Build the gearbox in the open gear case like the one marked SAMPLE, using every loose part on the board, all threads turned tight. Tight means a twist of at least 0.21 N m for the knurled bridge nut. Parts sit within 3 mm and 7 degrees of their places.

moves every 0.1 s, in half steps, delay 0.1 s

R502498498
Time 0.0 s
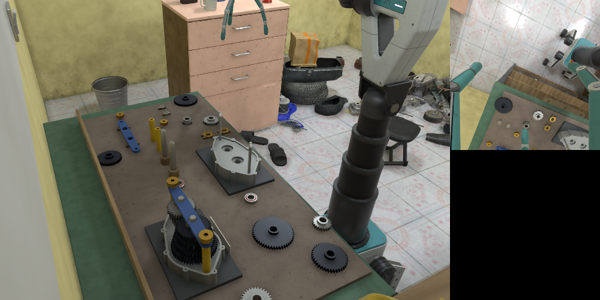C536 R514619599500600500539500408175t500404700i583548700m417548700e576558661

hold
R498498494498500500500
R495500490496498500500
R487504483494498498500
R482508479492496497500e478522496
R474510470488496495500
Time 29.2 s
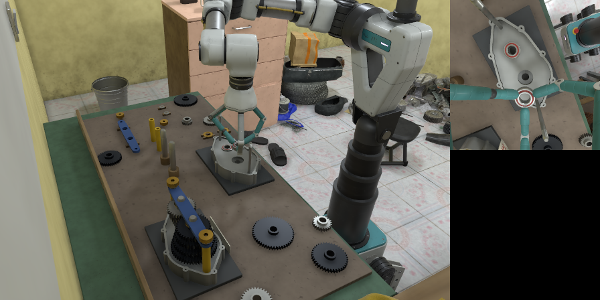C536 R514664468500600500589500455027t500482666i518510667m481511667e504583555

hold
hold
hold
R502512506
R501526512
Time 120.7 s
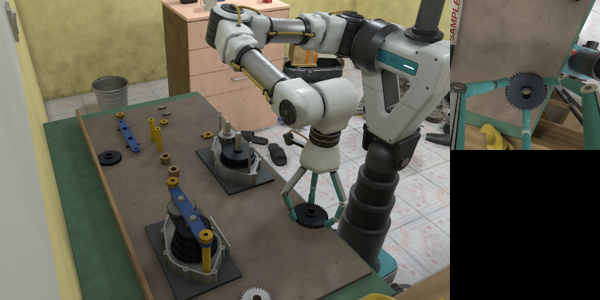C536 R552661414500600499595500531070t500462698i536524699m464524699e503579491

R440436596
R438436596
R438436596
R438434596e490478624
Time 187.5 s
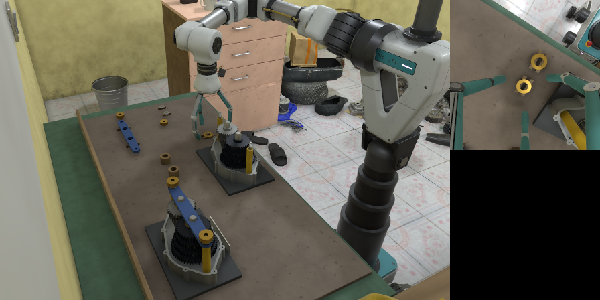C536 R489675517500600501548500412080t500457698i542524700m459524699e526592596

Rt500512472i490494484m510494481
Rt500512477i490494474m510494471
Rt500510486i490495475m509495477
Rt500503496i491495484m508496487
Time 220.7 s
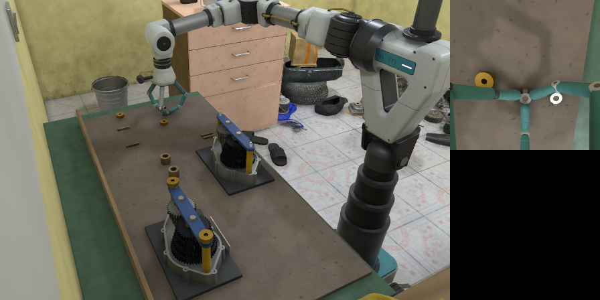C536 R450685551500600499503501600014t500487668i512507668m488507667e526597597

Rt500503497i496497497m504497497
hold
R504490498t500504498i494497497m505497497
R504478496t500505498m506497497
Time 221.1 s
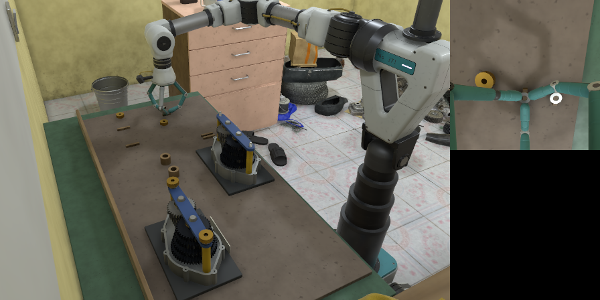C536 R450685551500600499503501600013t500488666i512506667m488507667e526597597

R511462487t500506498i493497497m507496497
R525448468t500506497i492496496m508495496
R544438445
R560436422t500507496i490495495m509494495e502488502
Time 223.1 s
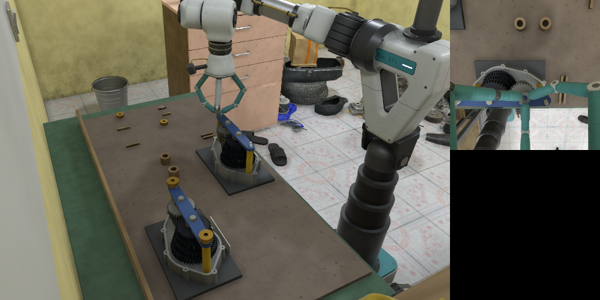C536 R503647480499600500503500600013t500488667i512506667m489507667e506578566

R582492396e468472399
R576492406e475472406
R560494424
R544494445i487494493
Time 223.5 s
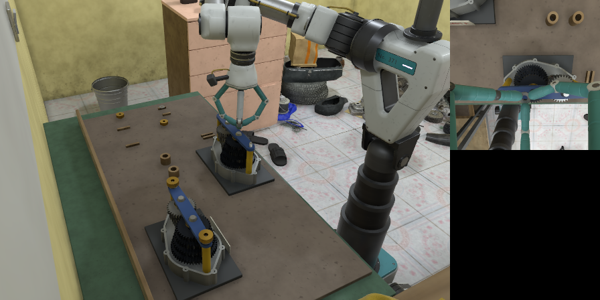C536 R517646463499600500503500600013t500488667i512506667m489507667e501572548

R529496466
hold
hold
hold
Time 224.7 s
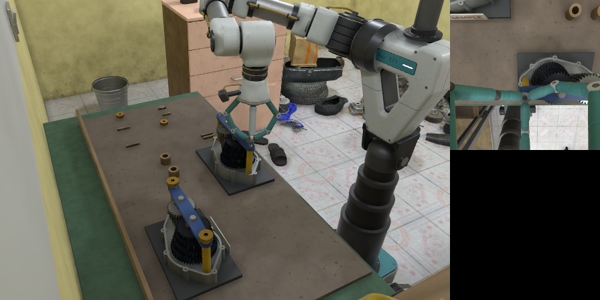C536 R521652457500600500503500600013t500488667i512506667m489507667e499575543

R502518498
R502512498
hold
hold
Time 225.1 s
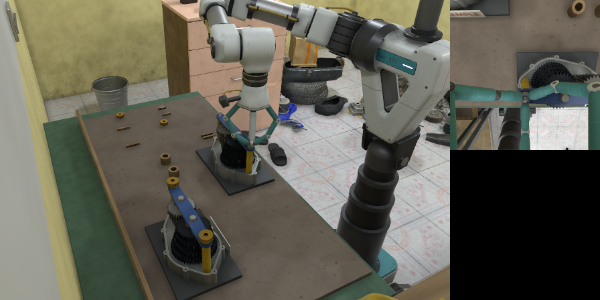C536 R521655457500600500503500600013t500489667i512507667m488507667e499576543

hold
Rt500506496i490495494m508494495
Rt500502499i496498499m503498499
Rt500499500i501500500m500500501
Rt500498500i501501500m499501500
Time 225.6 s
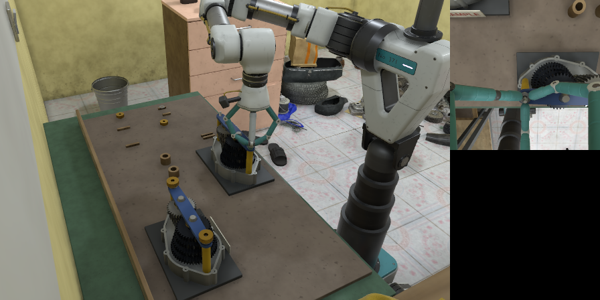C536 R521655457500600499503501600013t500489666i512507668m488507667e499576543

Rt500497500i502501500m498501500
Rt500497500i503502500m497502499
Rt500496501m497501500
Ri502501500
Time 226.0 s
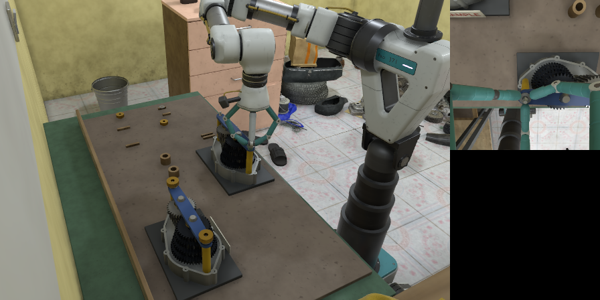C536 R521655457500600500503500600019t500485667i514508668m486509667e499576543

R504496498
R504482498t500499500
R502466498
R502458500
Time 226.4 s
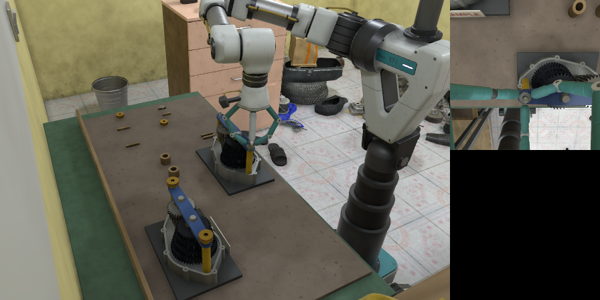C536 R521654457500600500503500600022t500483667i515509668m485509667e499575543

R502460500
R504472500
hold
hold
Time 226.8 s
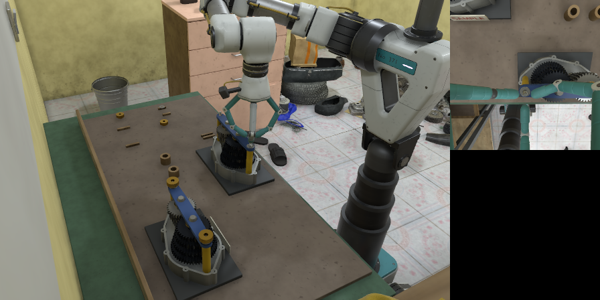C536 R521648457500600499503501600023t500482667i515509668m485509667e499573543

hold
R485496513500496500500t500497500i502501500m497502500e506498525
R464496529500494500500t500493500i506503500m494503500e508508547
R436498551500490500500m495503500e514516575
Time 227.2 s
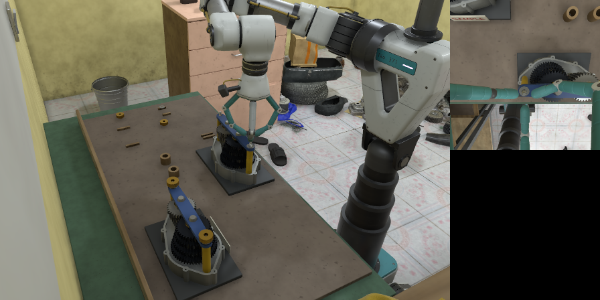C536 R519648459500600500502500600029t500479667i518510668m482510667e500573546

R415502568500488500500
R400506578500486500500
R395508584500484502500
R395510586500482502500
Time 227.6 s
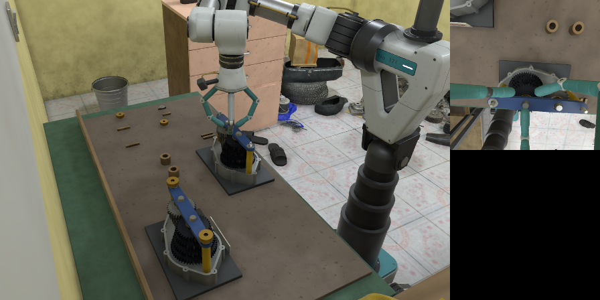C536 R503649471500600499494501600036t500475667i521512668m479512668e503578561

R395510586502480502500
R395516584502480502500e527526564
R395520582502480500500e524522552
R395528582502480502500e523520546
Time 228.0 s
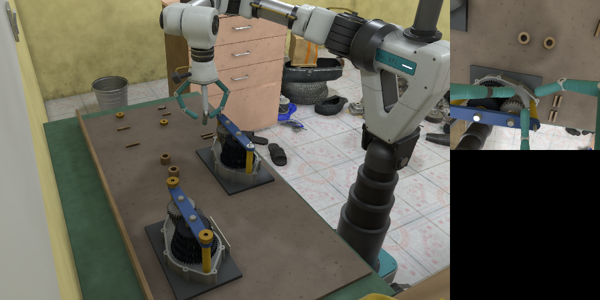C536 R484652486500600499483501598036t500475667i521512668m479512668e508583572

R397532582500478502500
R397536582500478502500
R397538582500478502500
R398540580502478502500
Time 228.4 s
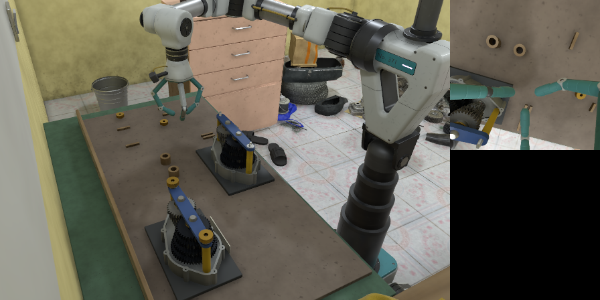C536 R466658500501600499470501595036t500475667i521512668m479512668e510587578

R398540580502478502500
R399538580502478502500
R399536582500478502500e492508493
R398538580500478502500
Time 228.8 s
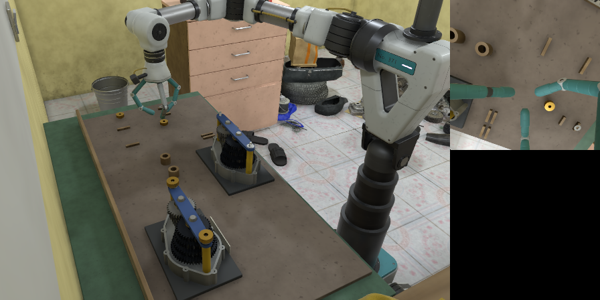C536 R449665513501600500458501591036t500475667i521512668m479512668e510590578

R398536580500480502500
R398538580500480502500
R399538580500482502500
R399538582502482502500
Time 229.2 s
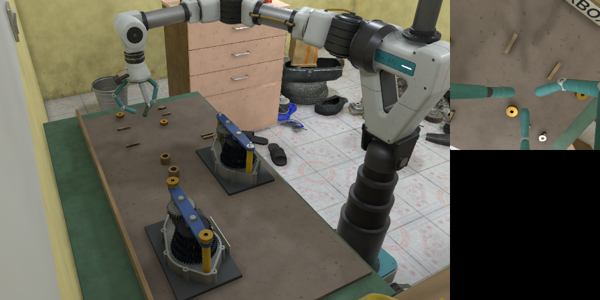C536 R430672527501600499448502585036t500475667i521512668m479512668e507592573

R400536578502482504500
R408532571502484504500
R421528562502488502500
R442520548500492502500
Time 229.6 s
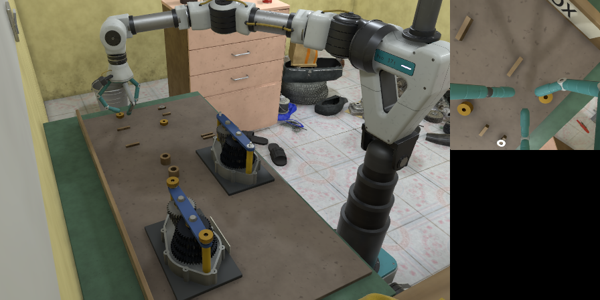C536 R414678540501600499440501580036t500475667i521512668m479512668e501597560

R463514533500494502500
R483506519
hold
hold
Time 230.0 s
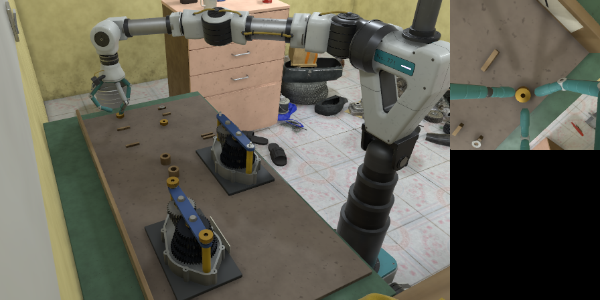C536 R408681544501600499438502579036t500475667i521512668m479512668e498601550

R508496499502500502500
hold
hold
hold
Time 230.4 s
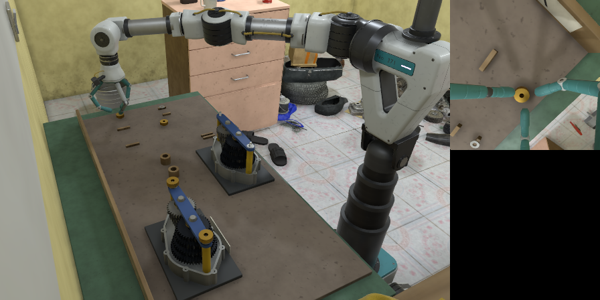C536 R408681544500600499438501579036t500475667i521512668m479512668e498600551

hold
hold
R514508497
R518522495
R518530497
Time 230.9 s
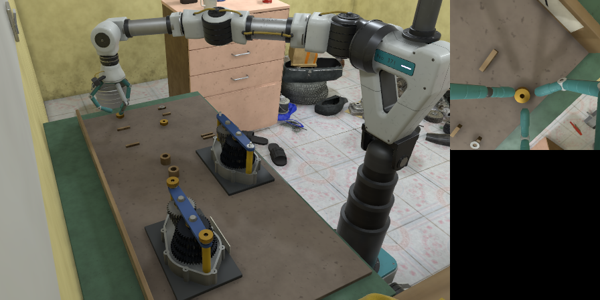C536 R409683544500600500438500578036t500475667i521512668m479512668e499600553

R512528499
R510516499
hold
hold
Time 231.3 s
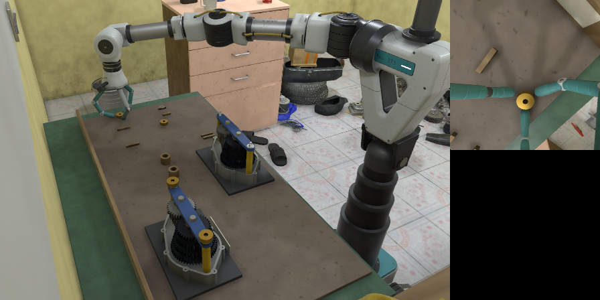C536 R410687544500600499438501578036t500475667i521512668m479512668e499602554

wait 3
R506496498
Rt500505500i495498500m504497500
hold
Rt500505500i495498500m504498500
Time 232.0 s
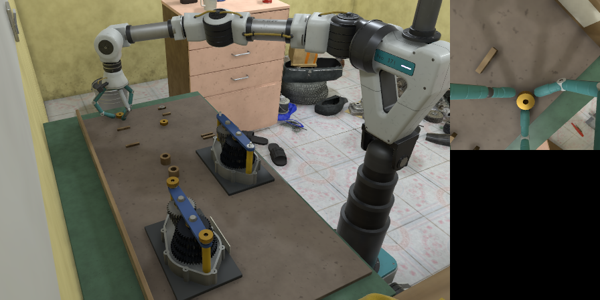C536 R409687544500600499438501579028t500479667i518511668m482510668e499602554

Rt500501499i499499499m502499499
Rt500503498i496497497m505498497
Rt500506497i493495496m508496496
Rt500507496i491495495m509495495
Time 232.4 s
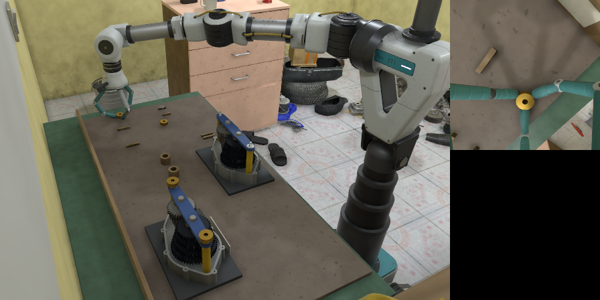C536 R409687544500600499438501579023t500482666i516509666m484509666e499602554

hold
R508488499t500506497
R510474497t500505498i492496496
R521462488500496500500
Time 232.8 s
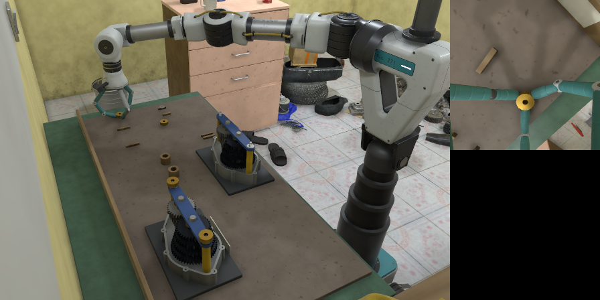C536 R410686544500600500438500578022t500483665i516509666m485509666e499601555

R542454471500486500500
R568450451500474500500
R591452433500464500500
R604454422500458500500e533472569
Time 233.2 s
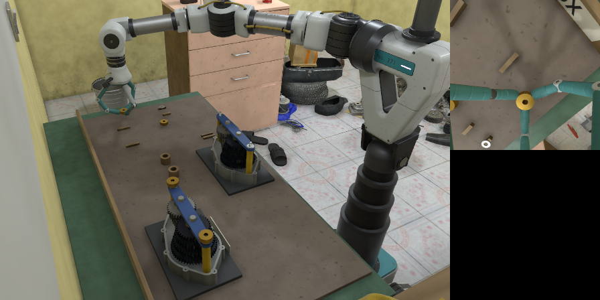C536 R418678537500600500429500570022t500483666i516509666m485509666e504595567

R607458418500454498500e532478555
R605460418500452498500e525478540
R602462422498452498500
R600464423498452498500
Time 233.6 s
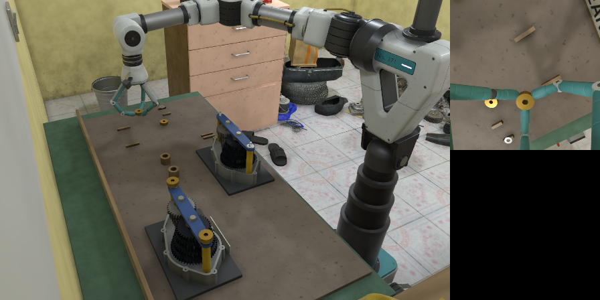C536 R436672523499600500412499548022t500483666i516509666m485509666e509591576

R596464427498452498500
R594466427500450498500
R592466429500450498500
R590466431500450498500
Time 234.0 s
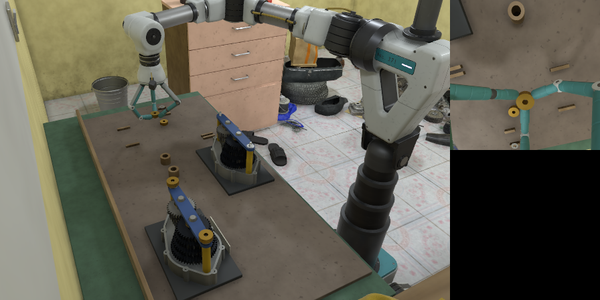C536 R451667511500600500402500521022t500483666i516509666m485509666e511590578

R589466433500452498500
R589466433500452498500
R588466431500452500500e493486489
R588466431500452500500e491484485
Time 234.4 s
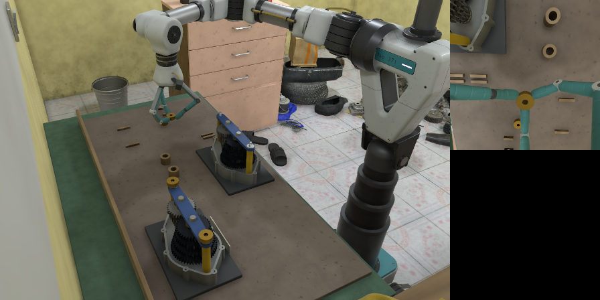C536 R466661500500600500400500493022t500483666i516509666m485509666e510588577

R587466433500452498500e489482481
R590466431500450498500
R590466431498450498500
R592466429498450500500
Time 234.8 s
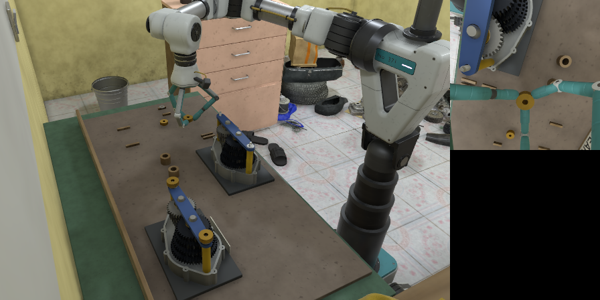C536 R481656488500600500407500465022t500483666i516509666m485509666e508585573

R594466429500452498500
R596464425500452498500e480476452
R598464423500452498500
R602462422500452500500
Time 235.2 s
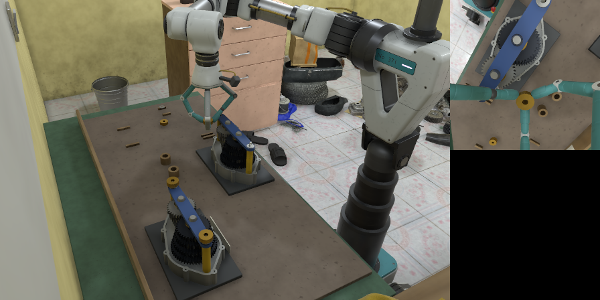C536 R496651476501600500420500440022t500483666i516509666m485509666e504581564

R606460420500452500500
R604460422500456500500
R594464427500460500500e484470423
R577472440500470498500
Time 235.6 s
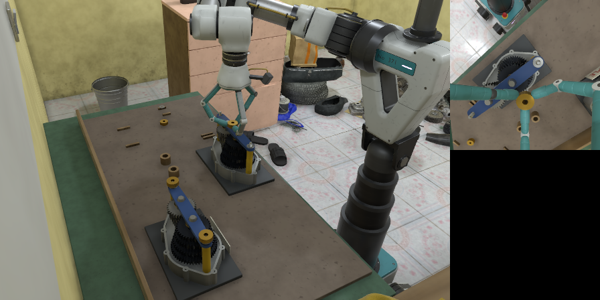C536 R513645463500600501439500421022t500483666i516509666m485509666e500576550

R558478456498478498500
R538486473498488498500
hold
R508496497500498500500
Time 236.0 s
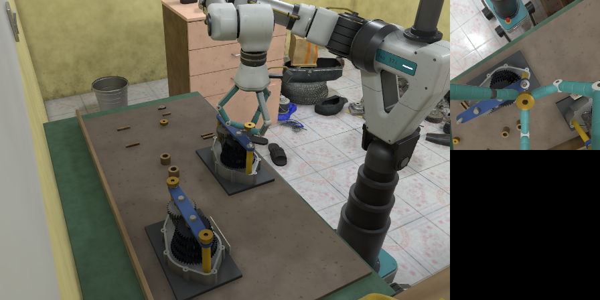C536 R521642457501600500447500415022t500483666i516509666m485509666e499573543

hold
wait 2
R502502500500494500500
R504506498500486500500
R504512498500476500500
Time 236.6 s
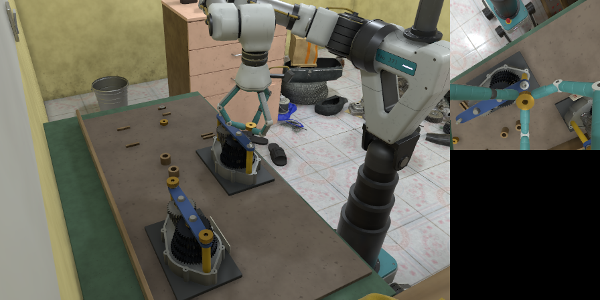C536 R521642457501600500449501414022t500483666i516509666m485509666e499574543

R504516498500468500500
R504518500500460502500
R504520500500458502500
R506520500500458500500e497514508
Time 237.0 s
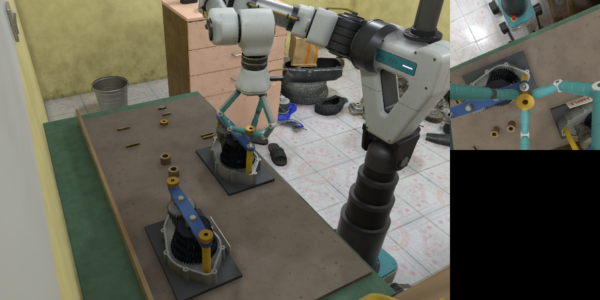C536 R521645457500600500466500406022t500483666i516509666m485509666e499576542

R504518500500460500500e500510504
R504516500500466500500
R504516500500472500500
R504516498500482500500
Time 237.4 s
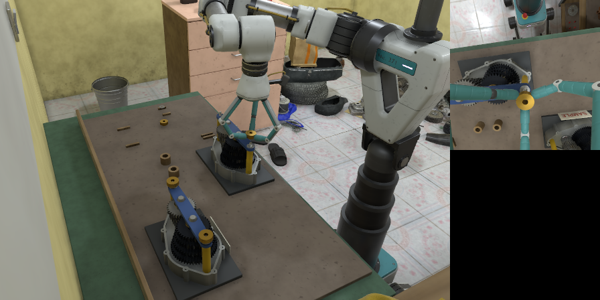C536 R521649457500600500488500401022t500483666i516509666m485509666e498578542

R504518498500490500500
R504518498
R504516500
hold
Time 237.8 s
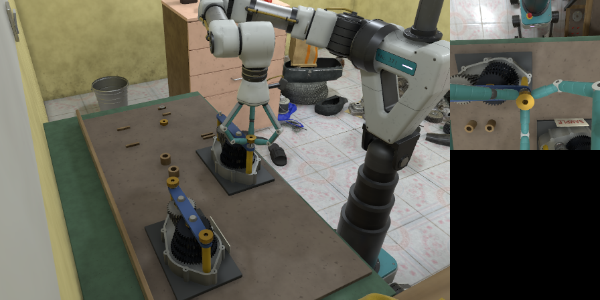C536 R521652457501600500495500400022t500483666i516509666m485509666e498580542

Ri491497496m507496497
hold
hold
R502498496
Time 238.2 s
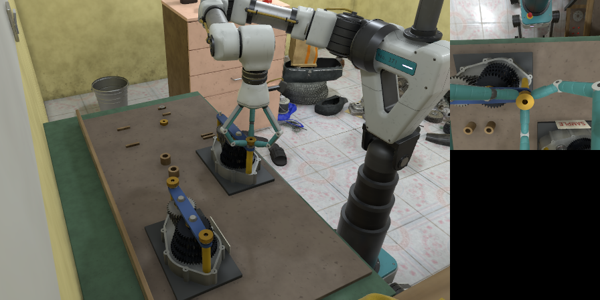C536 R522653458500600500494500400022t500482666i515509666m485508666e498580542

hold
R502498496500512500500
R502498496500532500500
R502498496500564500500
R502498496500598500500e504490506
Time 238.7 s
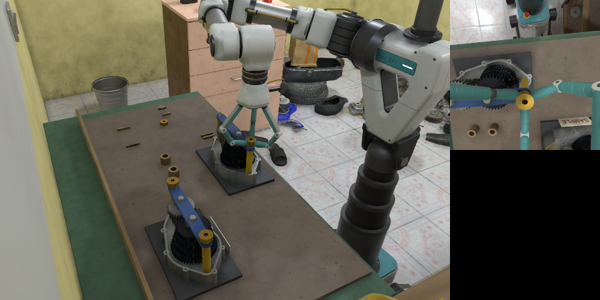C536 R522653458501600500479500402022t500482666i515509666m485508666e498580542

R504498494500622500500
R504498494500634500500
R504498494500638500500e504486506
R502498494500640500500t500506497i493497497
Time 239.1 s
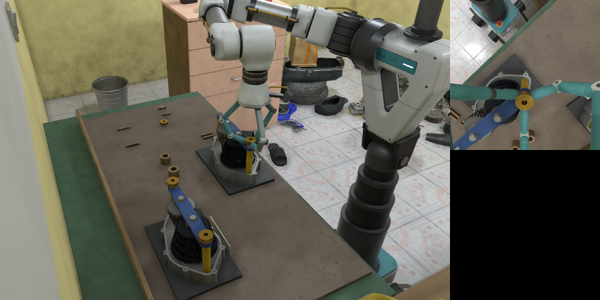C536 R522653457501600500419500441022t500482666i514509666m484508666e498578543

R502496494500640500500
R502496494500640500500e506482502
R502498494500640500500
R503498492500640500500m510496496
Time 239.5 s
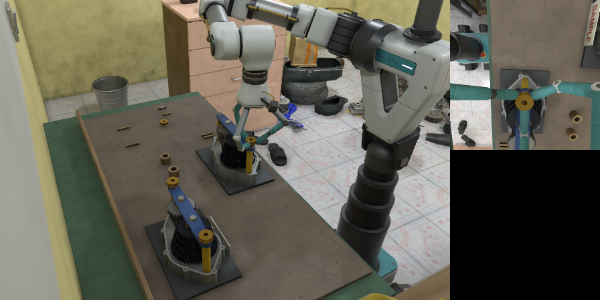C536 R521653457500600499402500518022t500483665i514509666m483508667e499575543

R501498492500640500500e504486502
R500496494500640500500e504486504
R500496494500640500500
R500498494500640500500e506482502
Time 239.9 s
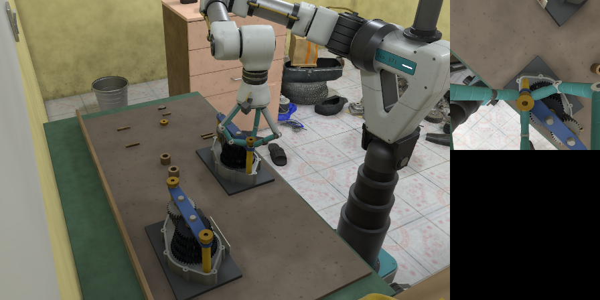C536 R521653457500600499445501584022t500484665i514509666m483510667e500572542

R500498494500640500500
R498498494500640500500t500504498i493495496m509494495
R498496496500640500500t500503499e508480503
R498496496500640500500m509493495
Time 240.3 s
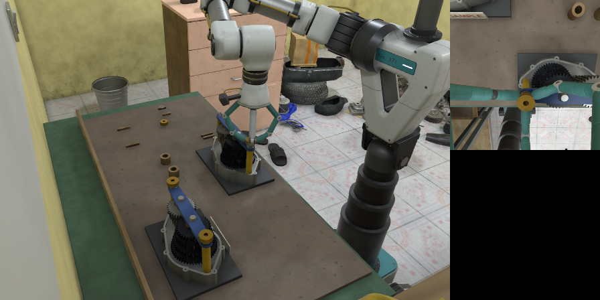C536 R521653457500600499522501597022t500484665i515510666m484511667e500569542

R500496496500640500500
R500498496500640498500e508480503
R500496496500640498500m509493495
R500496496500640500500
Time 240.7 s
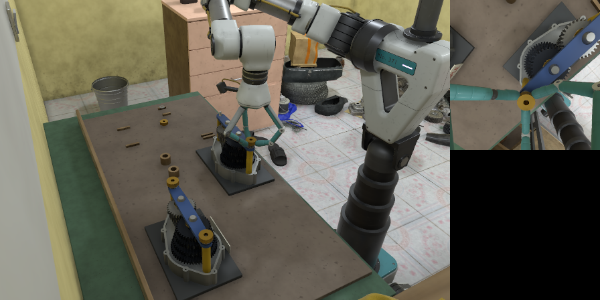C536 R521653457500600499586501551022t500484665i516509667m485510666e502565542

R500496498502640500500i491496495m508493495
R500496498502640500500i490496495e508478501
R500496498500640500500
R502496498500640500500
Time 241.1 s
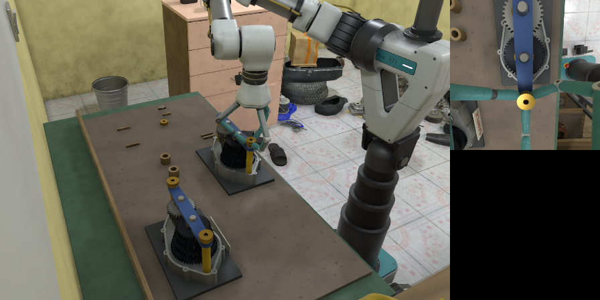C536 R521653458499600500596501473022t500484666i516509667m485510666e503561541

R502498498500642500500e512474501
R502496496500642498500
R502496496500616498500
R502496498500572500500
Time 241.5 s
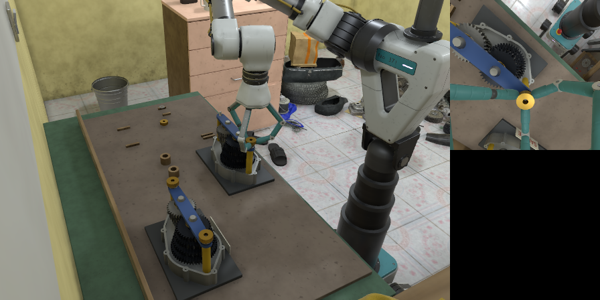C536 R521653457500600500549500413022t500482666i516508666m486509666e505557541

hold
hold
R502496498500504500500
hold
